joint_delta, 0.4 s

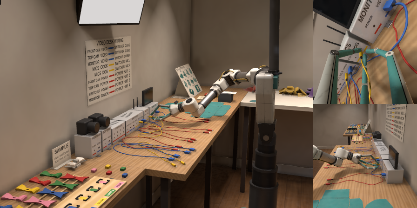R joints 85 49 -121 100 -12 -51 -63, 778 -219 39, 93 1 -38, -38 0 -93, 14, tips 0 -20 199, 10 5 199, -8 4 198. Torso joints 334. Base. Camera -155 2176 717, 35 -91 -22, -93 -36 0

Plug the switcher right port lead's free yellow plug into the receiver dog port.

R498498501498498500501502t500500500i500500500m499502502 B500500500
